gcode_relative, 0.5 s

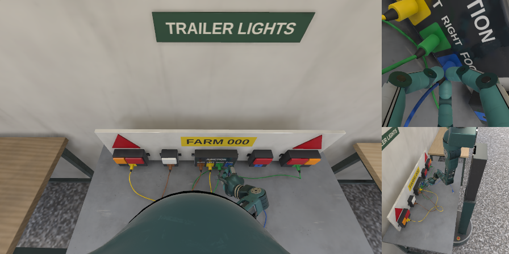R 441 -173 65, 83 2 -56, 30 -86 41, 7, tips 0 -11 152, 8 5 151, -12 7 152. Base. Camera 96 3 900, 59 3 -81, 5 -100 0

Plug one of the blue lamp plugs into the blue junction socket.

G91 G1 X0.2 Y0.9 Z-0.2 A0.0 B-0.2 C0.1 S0.0
M100 (index) -1.2 -0.6 -0.4
